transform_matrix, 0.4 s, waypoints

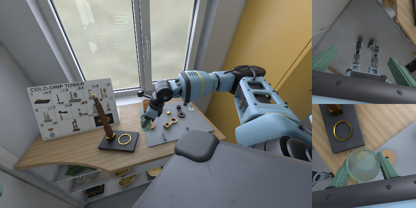R 465 -320 122, 36 23 -91, 54 -84 0, 56. L 349 105 353, 0 0 -100, 0 -100 0, 110. Base. Head -48 36. Camera 163 -65 519, 54 -60 -59, -74 -67 0
right matrix: 0.762 0.541 0.357 0.465 0.491 -0.841 0.227 -0.320 0.423 0.003 -0.906 0.122; gripper: 0.056
left matrix: 1.000 -0.001 0.002 0.349 -0.001 -1.000 0.000 0.105 0.002 0.000 -1.000 0.353; gripper: 0.110
base: 0.000 0.000 0.000
head: -0.840 0.628

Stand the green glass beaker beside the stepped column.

right matrix: 0.627 0.722 0.294 0.513 0.654 -0.692 0.305 -0.230 0.424 0.001 -0.906 0.102; gripper: 0.050
left matrix: 1.000 -0.001 0.001 0.349 -0.001 -1.000 -0.001 0.105 0.001 0.001 -1.000 0.351
head: -0.836 0.629
